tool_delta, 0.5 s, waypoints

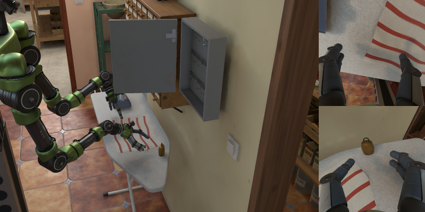R -83 1115 1543, 85 50 -18, -21 0 -98, 82, tips 0 -50 146, 12 49 146, -12 49 146. L -274 1132 1893, 18 98 3, 48 -6 -88, 126, tips 0 75 145, 12 -74 147, -12 -74 147. Camera 2075, 0 50 87, 100 0 0

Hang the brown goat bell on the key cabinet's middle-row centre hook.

R499487553501500499489t500504500i500495500m500495500 L500500500500500500500
